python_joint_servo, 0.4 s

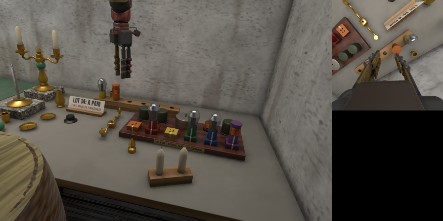R joints -1 44 19 56 -1 61 -145, 792 17 181, -1 -1 -100, 55 84 -2, 46. Torso joints 274. Camera -91 -339 423, 90 15 -40, 19 -98 8
arm.servo_j([-0.024, 0.776, 0.324, 0.978, -0.013, 1.065, -2.532])
arm.gripper.move(0.046)
torso.move(0.274)

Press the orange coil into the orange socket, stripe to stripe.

arm.servo_j([-0.069, 0.834, 0.303, 0.921, -0.009, 1.074, -2.687])
